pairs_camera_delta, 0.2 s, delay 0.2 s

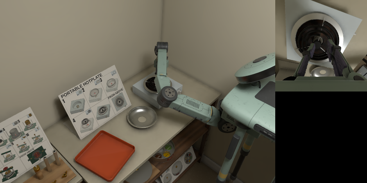R 155 -91 1809, 1 75 66, 87 31 -37, 38. Camera 1256, -1 -75 -66

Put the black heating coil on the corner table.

position x=-13 y=+11 z=+11 rotation rx=+0.0 ry=+0.0 rz=+0.0
